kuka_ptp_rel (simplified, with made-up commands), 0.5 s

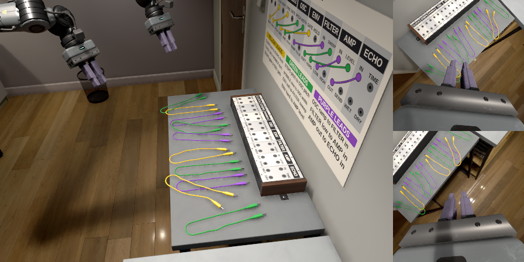R joints 24 47 -57 123 -46 -68 -73, 420 -159 299, 56 5 -83, 10 -100 0, 16. L joints 9 42 -41 124 -36 -70 -94, 421 159 299, 56 -6 -83, -10 -100 0, 16. Torso joints 772. Base. Camera 1206 -528 729, -55 55 -63, 74 67 -5

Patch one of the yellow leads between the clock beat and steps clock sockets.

L: PTP_REL {A1 -0.04, A2 0.03, A3 0.05, A4 0.02, A5 -0.05, A6 0.01, A7 0.02}
SET_base({forward 95.4, left -121.3, turn_left 18.14})
